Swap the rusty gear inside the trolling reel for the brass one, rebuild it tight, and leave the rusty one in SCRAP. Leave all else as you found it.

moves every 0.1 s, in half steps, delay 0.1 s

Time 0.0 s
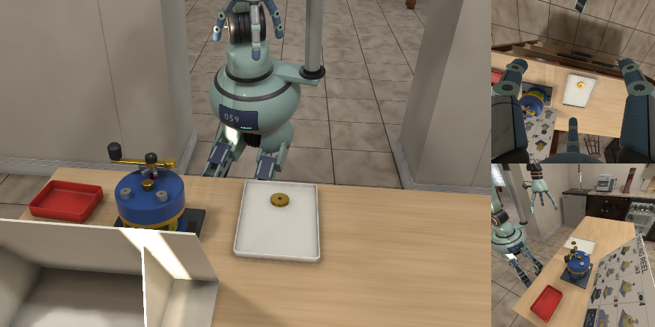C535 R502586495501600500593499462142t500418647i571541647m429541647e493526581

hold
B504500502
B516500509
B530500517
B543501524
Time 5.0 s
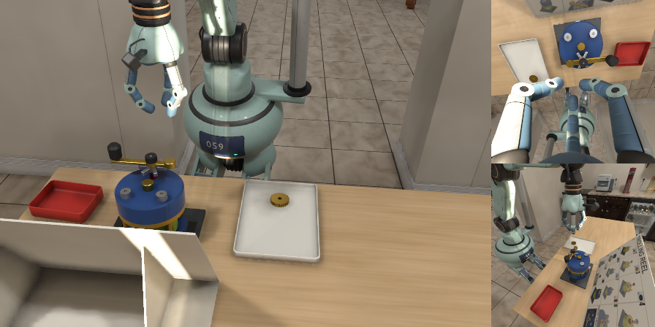C535 R462594431500600500434500575019t500477644i513507643m487507643e474537517

R491522496500582500500t500494504i508506505m492505505
R496516499498562502500t500492504i513508506m487508506
R500508500498534502500i513509507
Rt500496502
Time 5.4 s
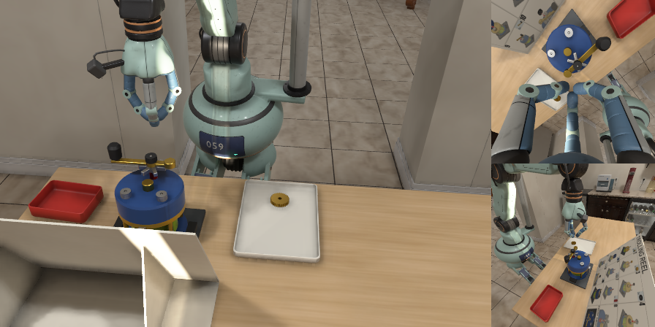C535 R459599430500600500489500599013t500482644i511506643m489506643e473538516

hold
R500500500500500500500
hold
R498502500
R488518501
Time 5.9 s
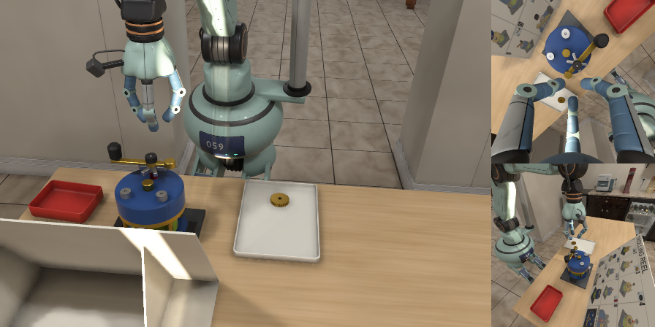C535 R459599430500600500494500600029t500477646i519511647m480511646e473538516

R480536502
R480548502
R488554501
R494558499
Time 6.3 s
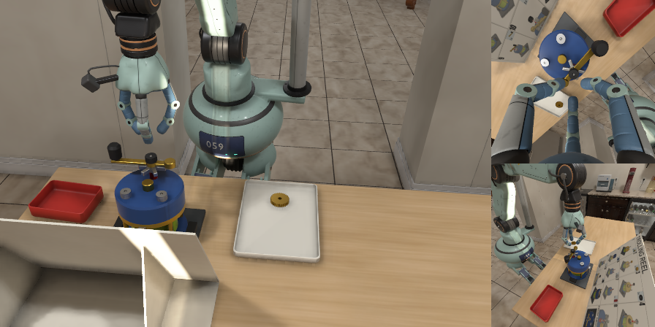C535 R456606430500600500494500600029t500477646i519511647m480511646e472538516

R498556500
R500544500
R500528500
R500512500
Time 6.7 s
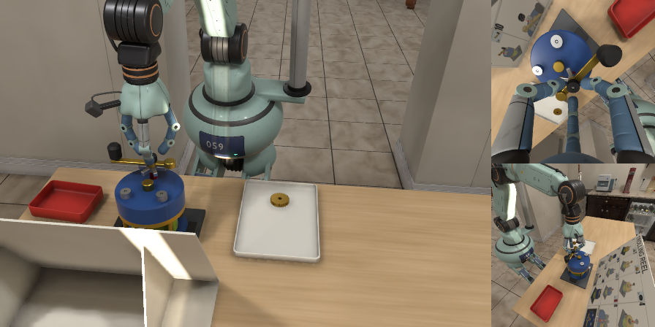C535 R455618430500600500494500600029t500477646i519511647m480511646e472539514

R500504500
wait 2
Rt500505500i496497500m503498500
hold
Rt500505500i495497500m504498500
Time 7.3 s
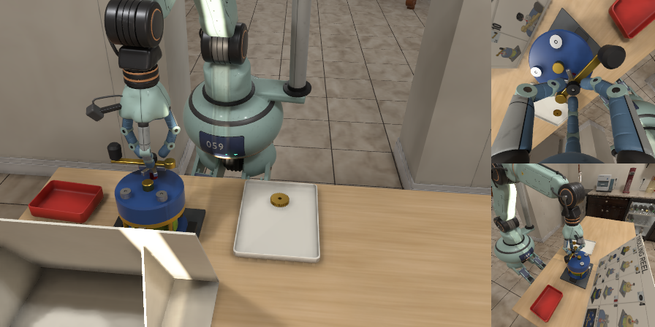C535 R455619430500600500494500600028t500478646i519511647m481511646e472539514

Rt500505500i495498500m504498500
Rt500499500i499500500
Ri500500499m504498500
Rt500506497i492495496m505497497
Rt500512495i486492493m510494494
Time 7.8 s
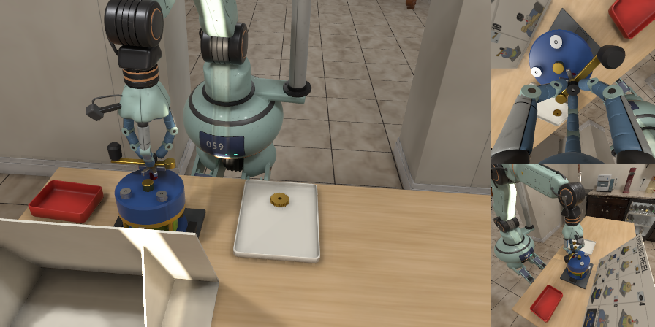C535 R455619430500600500494500600021t500481647i516509647m485508647e472539514

R500500500500496500500i486492493m511494494
R498500500502482500500t500510496
R498500500502464500500
R498500500500440500500
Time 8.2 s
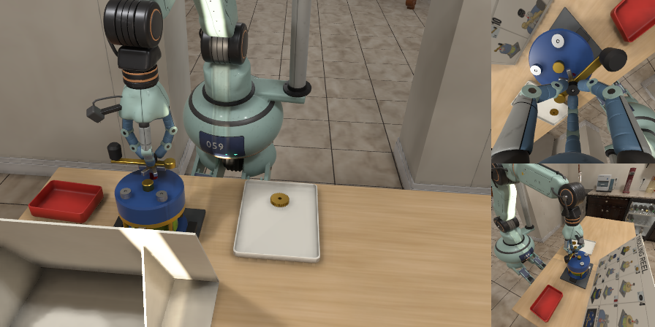C535 R455619430500600500484500599017t500483646i514509646m485508646e471540514

R498500500500420500500
R500500500502402500500i491490494m513497494
R500500500502390500500i492488495m513500495
R500500500500384498500
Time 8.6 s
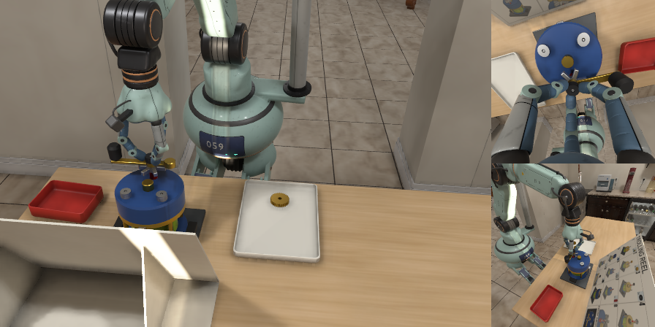C535 R455619430500600500428500570017t500483646i511511646m484505646e471540514

R500500500500382498500i493487494m513500495
R498500500502382500500t500511495i490486492m514498494
R500500500502382500500t500512495i487486491m515496493
R500500498500382500500t500514493i485485489m515495492
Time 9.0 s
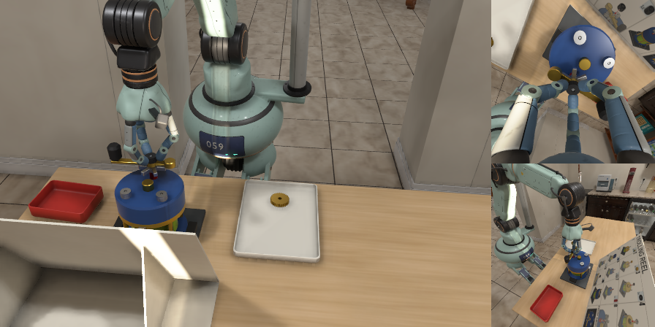C535 R455619430500600500401500488017t500483647i514509647m487508646e471540514

R500500498500382500500
R500500500502382500500
R502500500502382500500
R502500500502382500500
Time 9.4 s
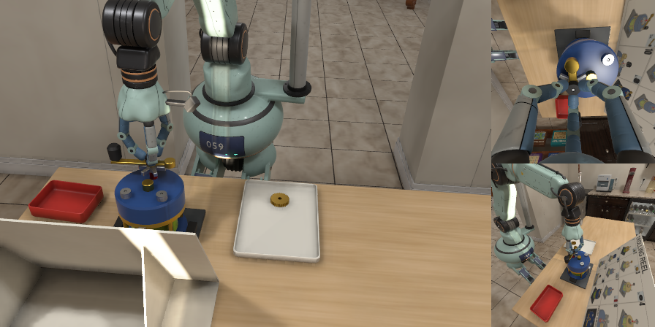C535 R455619430500600500447500415016t500483646i514509647m487508645e471540514

R500500500500382500500
R500500502500382500500
R500500502502384500500
R500500502502384500500
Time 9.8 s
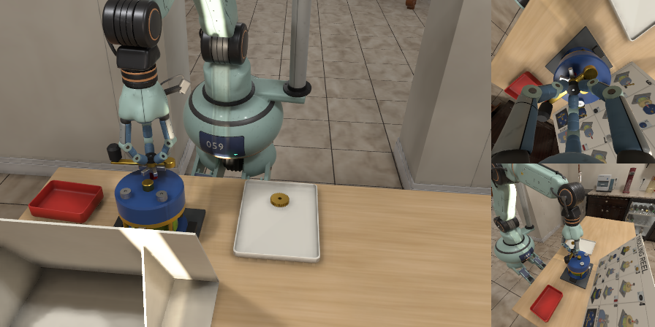C535 R455619430500600499532499405016t500484646i514510647m487508645e471539514

R500500502502382500500
R500500502500384502500
R500500502500382502500
R498500502502382500500
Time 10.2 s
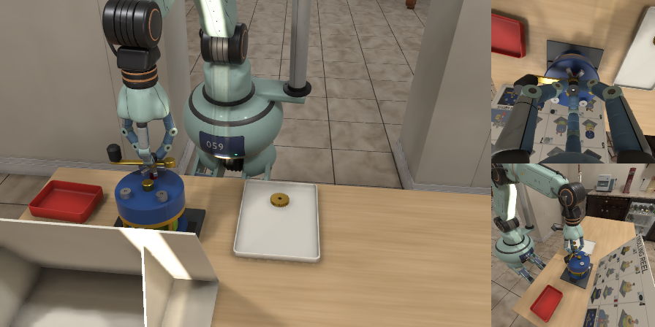C535 R455619430500600500593500465016t500483646i514509647m487508645e471540514

R498500502502382500500i486484490m514494493
R498500502502382500500
R498500502500382500500
R498500502500382500500
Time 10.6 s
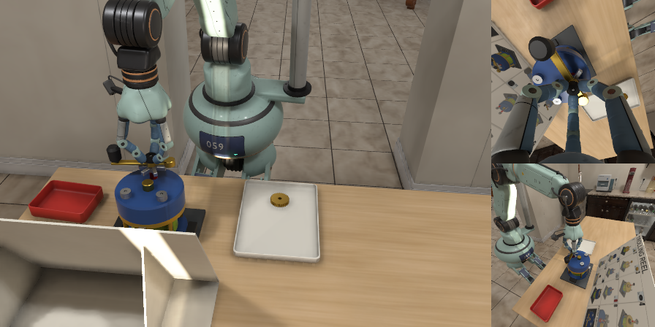C535 R455619430500600500591499541016t500483646i514509647m487508646e471540513

R497500503500390500500
R496500501500432500500
R496500501500478502500
hold
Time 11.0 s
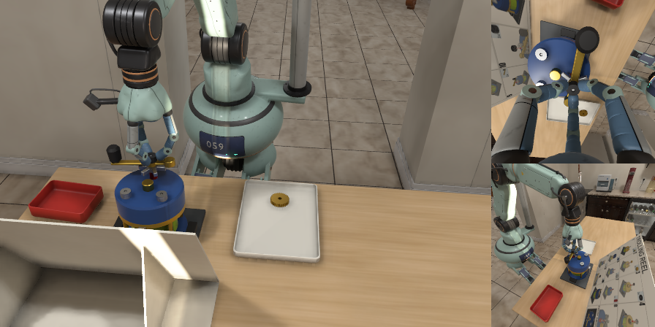C535 R455619430500600500539500592016t500483646i514509647m487508646e471540514

R496500501500500500500
hold
Ri486483489m514495493
R496500501500504500500t500510495i489487492m510496495
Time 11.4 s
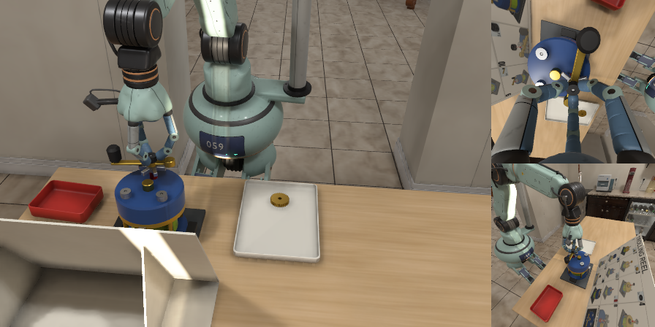C535 R455619430500600500539500592016t500483646i514509647m487508646e471540514

R498498500500518500500t500504499i496495498m504499499
R498496498500538500500t500499500i501501500m499500500
R498494498500562500500t500497500i502502500m497501500
R498494500500582502500t500497499i502502499m497501499
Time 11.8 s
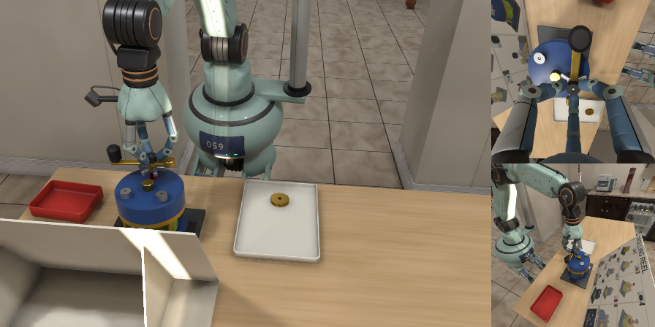C535 R455619430501600500551500586019t500482647i515509647m486509646e471540514

R500496500498596502500
R500498500498604500500t500499500i501501500
R500500500500608500500i502500500m499500500
R500500500500610500500m498501501
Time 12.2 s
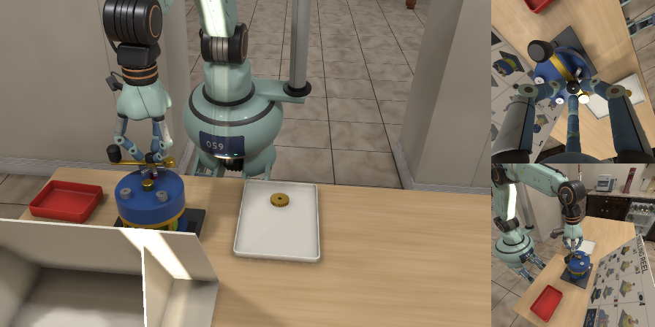C535 R455618430500600500597500523024t500479646i517511646m484510645e471539514

R500500500498608500500
R500500500498608500500t500499500
R500500500500610500500
R500500500500610500500
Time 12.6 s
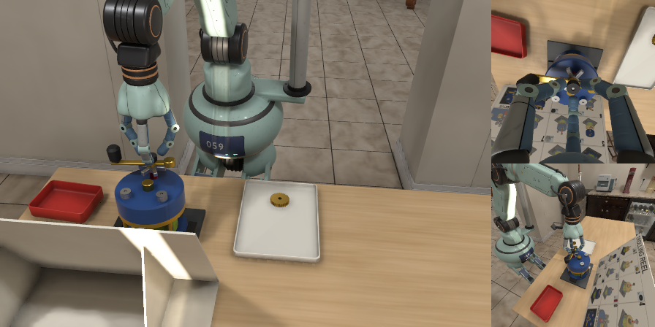C535 R455618430500600500589500454026t500479646i518511646m482511646e472539514

R500500500500608500500
R500500500498610500500
R498500500498608500500
R500500500500610500500
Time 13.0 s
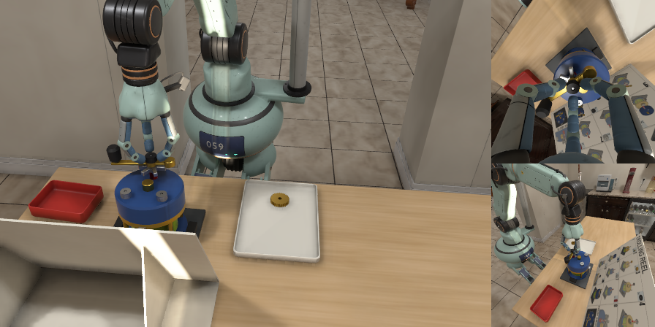C535 R455618430500600500515500401027t500478646i518511646m482511646e472540514

R500500500500610500500
R500500500498610500500
R500500500498610500500
R500500500498610500500
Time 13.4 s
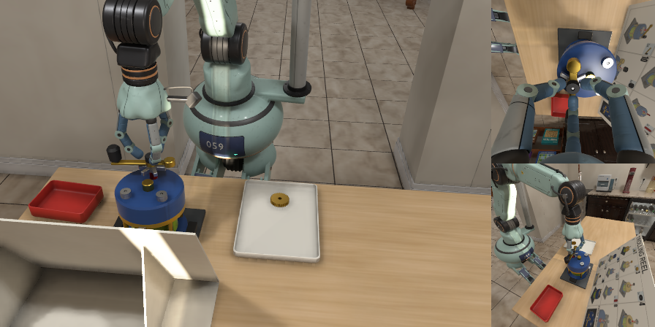C535 R455618430500600500438500422027t500478646i518511646m482511646e471540514

R500500500498610500500
R500500500500610500500
R500500500500608500500
R500500500498608500500
